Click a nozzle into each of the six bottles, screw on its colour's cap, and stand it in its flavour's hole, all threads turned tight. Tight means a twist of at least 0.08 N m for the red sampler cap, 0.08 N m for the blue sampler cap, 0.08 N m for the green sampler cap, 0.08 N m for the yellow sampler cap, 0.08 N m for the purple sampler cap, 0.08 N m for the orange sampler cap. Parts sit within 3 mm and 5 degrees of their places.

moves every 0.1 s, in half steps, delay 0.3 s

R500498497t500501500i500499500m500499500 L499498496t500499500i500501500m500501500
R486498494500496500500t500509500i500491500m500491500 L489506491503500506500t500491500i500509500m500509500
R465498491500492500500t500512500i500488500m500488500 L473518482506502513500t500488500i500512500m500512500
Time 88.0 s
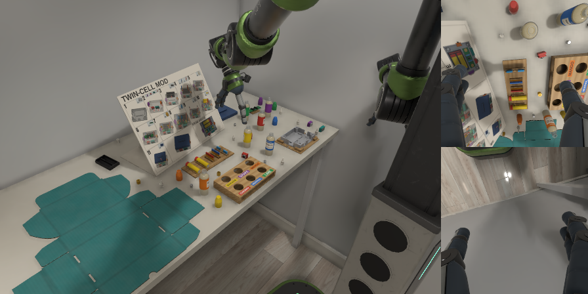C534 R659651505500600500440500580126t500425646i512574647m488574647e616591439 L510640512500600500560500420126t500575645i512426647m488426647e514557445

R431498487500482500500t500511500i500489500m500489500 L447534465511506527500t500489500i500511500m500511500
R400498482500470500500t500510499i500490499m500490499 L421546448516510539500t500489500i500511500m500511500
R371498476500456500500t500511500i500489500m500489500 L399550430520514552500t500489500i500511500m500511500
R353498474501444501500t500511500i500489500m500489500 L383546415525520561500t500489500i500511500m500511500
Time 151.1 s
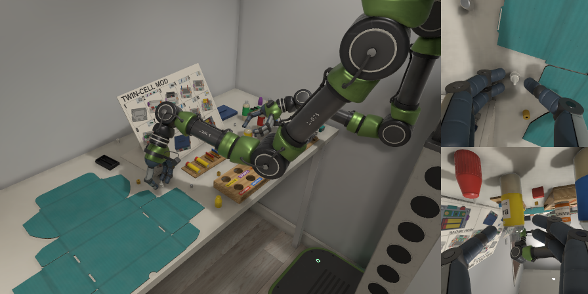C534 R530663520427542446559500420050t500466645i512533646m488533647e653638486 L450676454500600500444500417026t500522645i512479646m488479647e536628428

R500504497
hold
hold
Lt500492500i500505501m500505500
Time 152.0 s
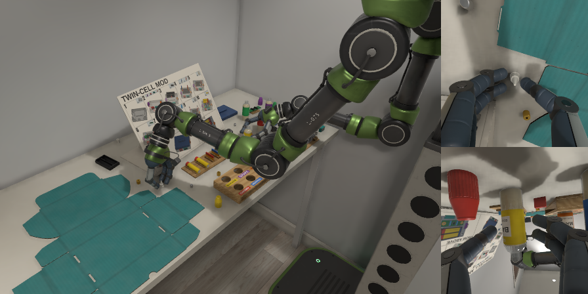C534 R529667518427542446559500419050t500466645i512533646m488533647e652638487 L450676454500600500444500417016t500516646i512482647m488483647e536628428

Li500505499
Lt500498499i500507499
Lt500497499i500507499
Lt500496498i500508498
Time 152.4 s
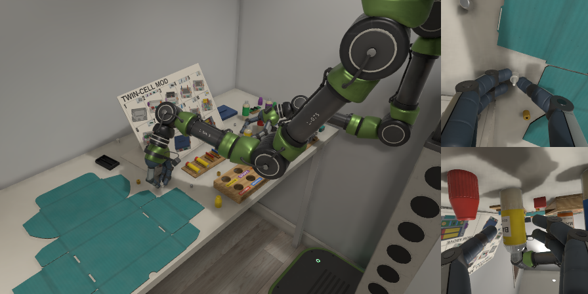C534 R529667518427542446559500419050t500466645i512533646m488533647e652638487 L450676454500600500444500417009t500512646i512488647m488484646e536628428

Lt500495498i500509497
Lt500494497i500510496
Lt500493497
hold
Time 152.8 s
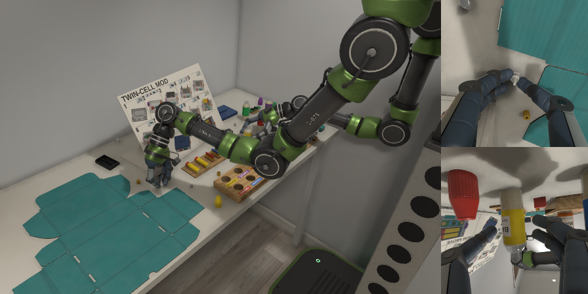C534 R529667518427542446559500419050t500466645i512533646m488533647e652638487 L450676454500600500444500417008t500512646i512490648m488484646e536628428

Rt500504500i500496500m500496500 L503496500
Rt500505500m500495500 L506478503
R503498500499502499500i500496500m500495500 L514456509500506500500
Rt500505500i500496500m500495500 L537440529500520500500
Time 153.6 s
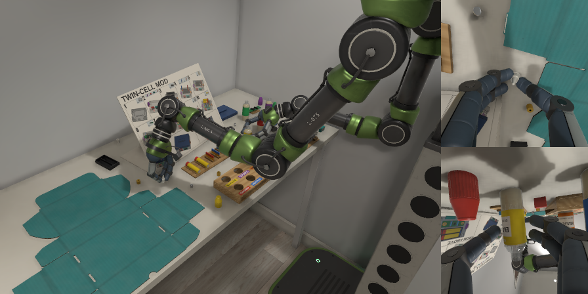C534 R529667518427543447559499419038t500472645i512528646m488527647e652638487 L452671456500600500440500420007t500511645i512490648m488484646e537629428

R503500500500500500500t500505500i500496500m500495500 L621452598500590500500
R501500499t500499500i500496501m500499500 L621454598500596500500
R497496497501500501500i500499501 L621454598501600499500
R478482488t500507498i500497499m500494498 L620454600501602499500
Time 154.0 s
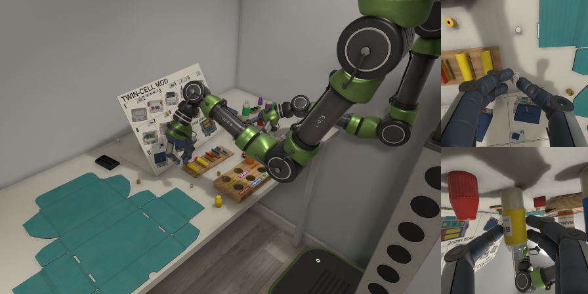C534 R529667518427542446559498419029t500477646i512523646m488523647e652638487 L468662470500600500416500445007t500511645i512490648m488484646e547632429

R459470475504498502500t500515495i500493497m500489496 L618454598501602499500
R453484472t500519493i500489496m500486495 L618454598501602499500
R463508477t500516494 L617454597500600500500
R478520485501500499500 L620454600501592499500
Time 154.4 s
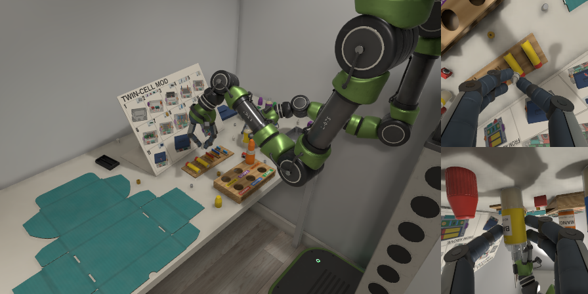C534 R528666518427542446559499419027t500477645i512522647m488522647e652638487 L487655485500600500400500495007t500511645i512490648m488484646e556635428

R490516492 L622458600501582499500
Ri500489496 L617468597501566499500
L605482586501552499500
L575506562501534499500
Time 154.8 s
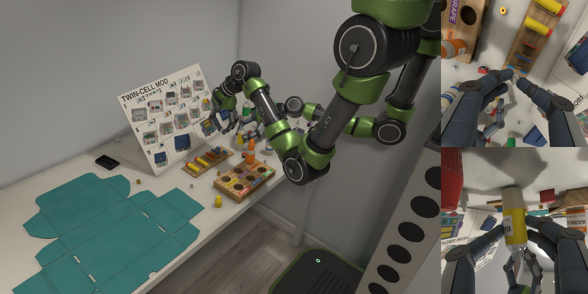C534 R522667514427543446559500420025t500479645i512522646m488521647e649638489 L504648500500600500411500545007t500511645i512490648m488484646e560635429

L546526536
L522530515
hold
hold
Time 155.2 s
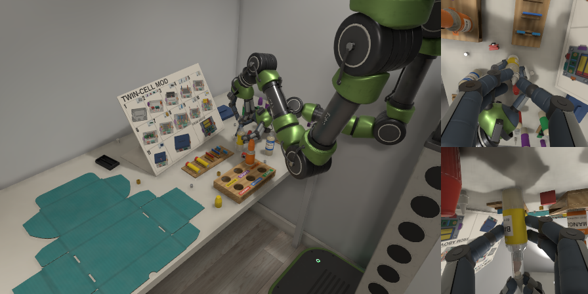C534 R522667514427543447559500419025t500479645i512522646m488521647e649638489 L519646513500600500427500568007t500511645i512490648m488484646e562634433

hold
hold
hold
L501506499489500497500
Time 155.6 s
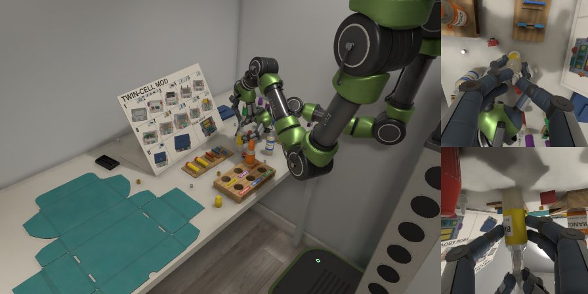C534 R521667514427543447559500419025t500479645i512522646m488521647e649638489 L521649514500600500428500569007t500511645i512490648m488484646e563635432

L504514499479500492500
L503516500479500492500
L503514500
L501508499
hold
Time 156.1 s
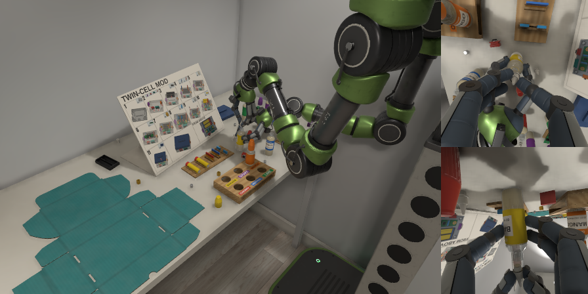C534 R521667514427543447559500419025t500479645i512522646m488521647e649638489 L521651514503600494428506569007t500511645i512490648m488484646e563634434

hold
L501500499
hold
hold
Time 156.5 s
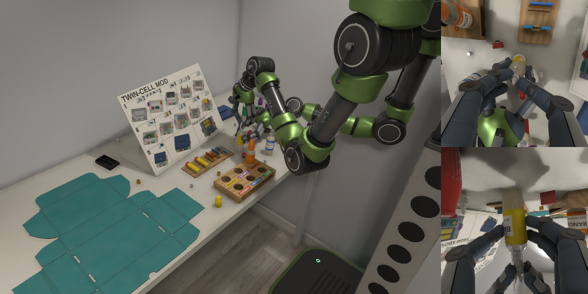C534 R521667514427543447559500419025t500479645i512522646m488521647e649638489 L522652514504599490428510569007t500511645i512490648m488484646e562633436

Lt500508500i500495499m500493500
Lt500514503i500491502m500488503
Lt500517504i500488503
Lt500517503i500488503m500488502
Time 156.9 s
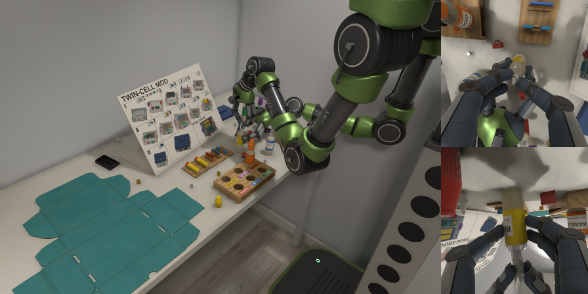C534 R521667514427543447559500419025t500479645i512522646m488521647e649638489 L522652514504599490428510569007t500511645i512490648m488484647e562633436

Lt500517502i500488502m500488501
Lt500518501i500488502m500488501
Lt500518500i500488501m500488500
Lt500518499i500488501m500488500
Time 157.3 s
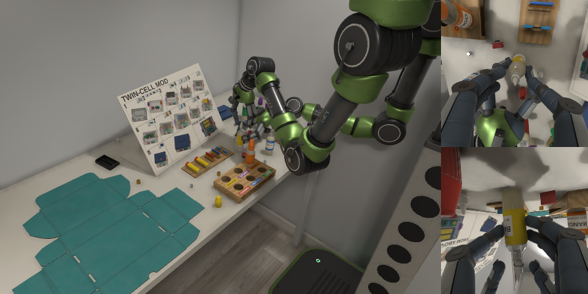C534 R521667514427543447559500419025t500479645i512522646m488521647e649638489 L522652514504599490428510569039t500530649i512478650m488470649e562633436

Lt500518498i500487501m500488500
Lt500518497i500487500m500488499
Lt500517496i500487500m500488499
Lt500517495i500487499m500488498
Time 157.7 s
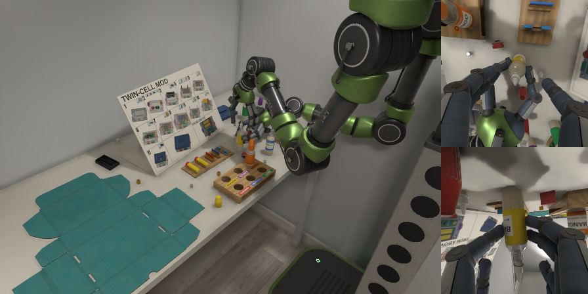C534 R521667514427543447559500419025t500479645i512522646m488521647e649638489 L522652514504599490428510569075t500552649i512464652m488456650e562633436

Lt500517493i500487498m500488497
Lt500515494i500487498m500488497
L500506497501500501500t500521489i500467488m500473490
L497534494510500505500t500518490i500468487m500476491
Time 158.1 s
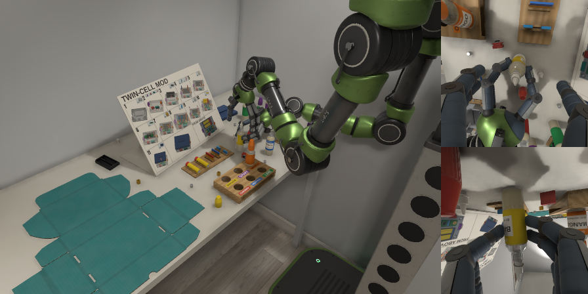C534 R521667514427543447559500419025t500479645i512522646m488521647e649638489 L522652514504599490428510569111t500573644i512448652m488442649e562633436

L493566490519500509500t500515491i500469484m500480491
L493594490521500508500i500479487m500486493
Rt500514495i500488496 L495602491m500489495
L499588496m500491495
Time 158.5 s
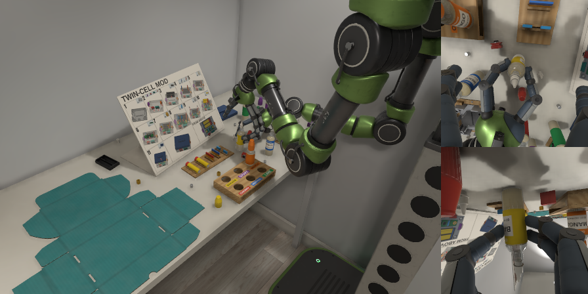C534 R521667514427543447559500419025t500479645i512522646m488521647e649638489 L521655514503600492428508569126t500596633i512416642m488416640e562634435

L500564497m500494496
L503536497
L504518496
R501500499 L504512496
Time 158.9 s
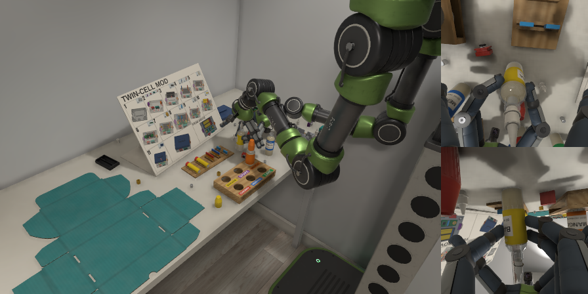C534 R521667514427543447559500419025t500479645i512521646m488521647e649638489 L520669513500600500428500569126t500601629i512400632m488403633e566637426

L504512496
L503514497
L503514497
L500514497
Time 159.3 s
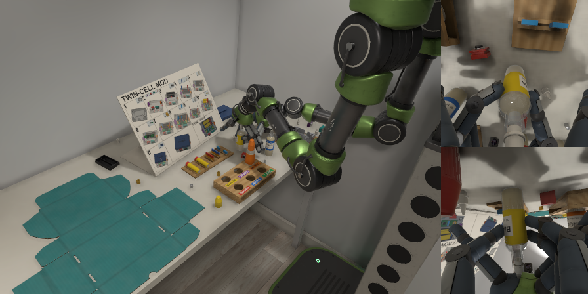C534 R521667514427543447559500419025t500479645i512521646m488521646e649638489 L521673513500600500428500569126t500601629i512400631m488400631e567637424

L502512496
hold
hold
hold
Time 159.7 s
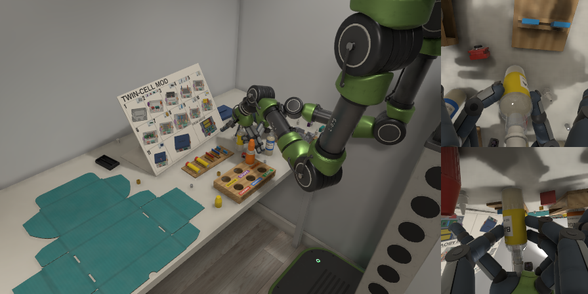C534 R521667514427543447559500419025t500479645i512521646m488521647e648638489 L521673513500600501428499569126t500601629i512400631m488400631e567637423

L502512496
L502518496
L502526496
L502530493
L502532493
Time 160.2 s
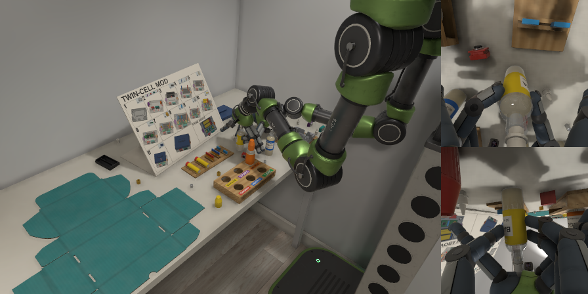C534 R521667514427543447559500419025t500479645i512521646m488521647e648638489 L521673513500600501428499569126t500601629i512400631m488400631e567637423

L503532492
hold
hold
hold
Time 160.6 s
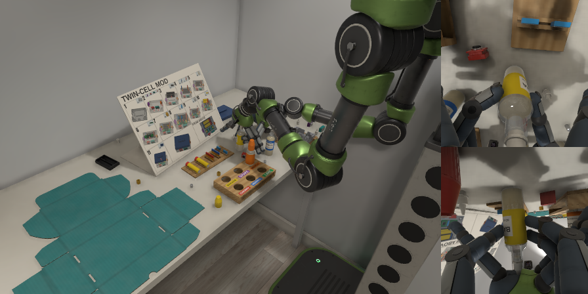C534 R521667514427543447559500419025t500479645i512521646m488521646e648638489 L521674513499600501428499569126t500601629i512400631m488400631e567637423

L502510496t500472515i500534515m500527516
L502488496t500462516i500538515
L500456497t500467512
R501496499 L499422499t500480504i500519503
